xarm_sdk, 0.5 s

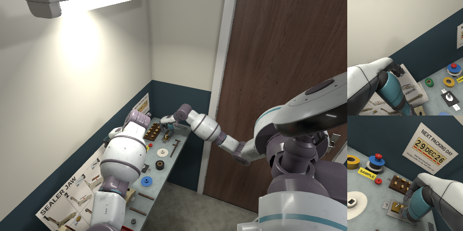R 626 -528 919, 4 -2 -100, 98 -18 4, 11, tips 21 36 153, 23 80 155, 8 54 91. L 687 -96 1151, 0 0 -100, -100 0 0, 119, tips 21 13 152, 30 -130 154, 6 -130 154. Base. Camera 224 475 1884, 26 -75 -60, -94 -34 1
right.set_servo_cartesian([626.3, -527.6, 919.2, 177.6, 0.9, 79.6])
right.set_gripper_position(77)
right.move_thumb(21.4, 35.8, 153.0)
right.move_index(23.1, 79.8, 155.3)
right.move_middle(8.3, 54.3, 91.3)
left.set_servo_cartesian([686.5, -95.6, 1150.7, -180.0, 0.0, -90.0])
left.set_gripper_position(850)
left.move_thumb(21.4, 13.5, 151.9)
left.move_index(30.0, -129.6, 153.6)
left.move_middle(5.8, -130.1, 154.5)
base.move(0.0, 0.0, 0.0)

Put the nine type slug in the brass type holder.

right.set_servo_cartesian([701.1, -520.6, 939.7, 179.0, 0.3, 81.8])
right.set_gripper_position(76)
right.move_thumb(21.6, 36.0, 153.1)
right.move_index(22.8, 79.5, 155.2)
right.move_middle(8.3, 54.3, 93.3)
left.set_servo_cartesian([686.7, -95.5, 1150.7, -180.0, 0.0, -90.0])
